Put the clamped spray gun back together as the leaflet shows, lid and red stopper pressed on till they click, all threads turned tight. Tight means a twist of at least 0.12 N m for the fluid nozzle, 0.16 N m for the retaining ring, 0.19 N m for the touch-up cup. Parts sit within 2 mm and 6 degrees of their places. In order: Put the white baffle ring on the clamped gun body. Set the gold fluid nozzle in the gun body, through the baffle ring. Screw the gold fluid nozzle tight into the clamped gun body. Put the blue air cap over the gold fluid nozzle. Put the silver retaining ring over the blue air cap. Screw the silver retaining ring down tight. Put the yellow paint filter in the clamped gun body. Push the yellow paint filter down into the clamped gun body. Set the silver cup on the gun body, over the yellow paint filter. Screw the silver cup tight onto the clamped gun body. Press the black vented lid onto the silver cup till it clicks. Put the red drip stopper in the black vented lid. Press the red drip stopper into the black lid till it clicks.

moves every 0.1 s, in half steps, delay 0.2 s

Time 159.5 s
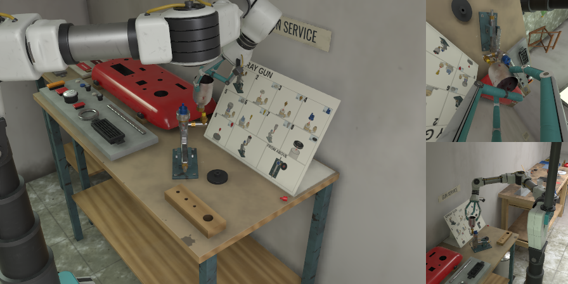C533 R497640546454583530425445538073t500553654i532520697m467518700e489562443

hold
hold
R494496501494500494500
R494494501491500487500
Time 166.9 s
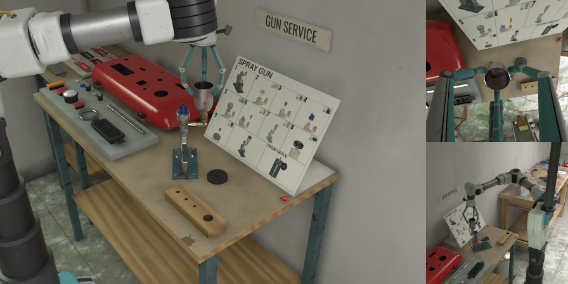C533 R493642548500600500495500400056t500466699i530517700m470517700e487556457

Rt500512497i483490495m516491495
Rt500516496i479488494m520489494
hold
Ri480488494
Rm518488494
R496498502499526498500
R496498502499574498500e498492501
R496498502499618498500
R498498501500646500500e498488501
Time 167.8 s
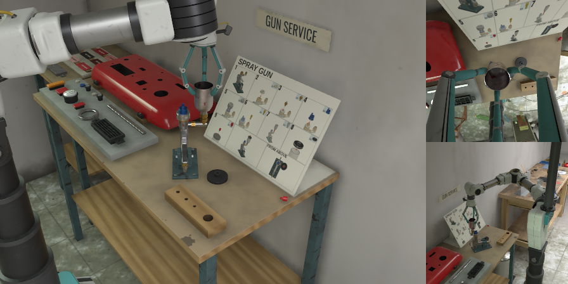C533 R493642548500600500493500400052t500468699i528517699m473516699e487556457

R497498499500654500500
R497498499500658500500e498488496
R497498499499660498500
R497498499499660498500e496486502
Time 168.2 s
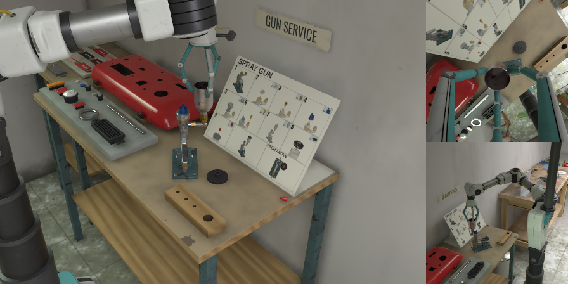C533 R493642548500600500429500429052t500468699i528517699m473516699e487555457

R497498499499660498500
R496496497500660500500e497486499
R496498497500660500500
R496498497500660500500e496482502
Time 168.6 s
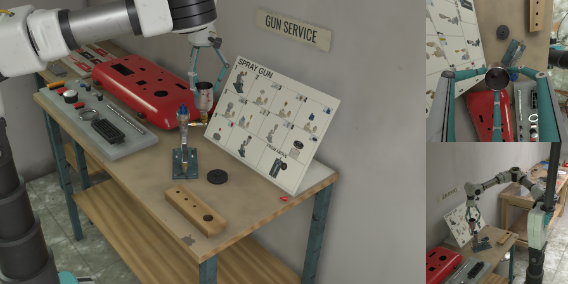C533 R493642548500600500401500510052t500468699i528516699m473516699e486552458

R495498498499660498500
R495496498499660498500
R495496498499660498500e496484505
R495496498500660500500i482487495m519488495
